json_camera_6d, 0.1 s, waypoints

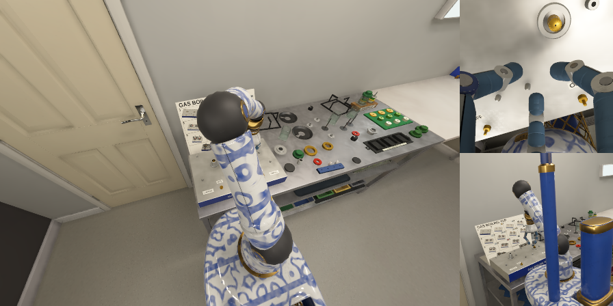R 93 1 770, -1 65 76, 79 48 -39, 34, tips 0 -25 146, 21 12 146, -22 13 147. Base. Camera 1596, 0 -64 -77
{"arm": {"position": [0.093, 0.001, 0.770], "rotation": [0.614, -0.598, 0.515, 0.789, 0.475, -0.389], "gripper": 0.034, "thumb": [0.000, -0.025, 0.146], "index": [0.021, 0.012, 0.146], "middle": [-0.022, 0.013, 0.147]}, "base": [0.000, 0.000, 0.000]}

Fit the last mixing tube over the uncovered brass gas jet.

{"arm": {"position": [0.169, -0.001, 0.782], "rotation": [0.595, -0.607, 0.526, 0.803, 0.462, -0.376], "gripper": 0.033, "thumb": [0.000, -0.025, 0.146], "index": [0.022, 0.012, 0.146], "middle": [-0.022, 0.013, 0.147]}, "base": [0.000, 0.001, 0.000]}
